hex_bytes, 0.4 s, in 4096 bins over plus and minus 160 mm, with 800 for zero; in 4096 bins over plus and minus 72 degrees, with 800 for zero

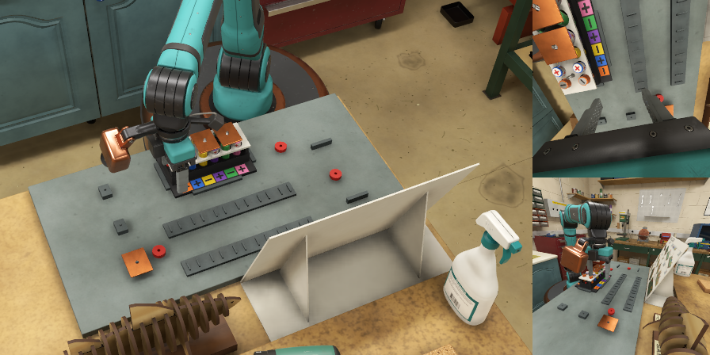R -123 1278 1070, 0 100 0, 44 0 -90, 70. Base. Camera 1411, 4 77 64, 100 -5 0

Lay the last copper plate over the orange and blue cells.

4DAAA995B8008008005DB800800800
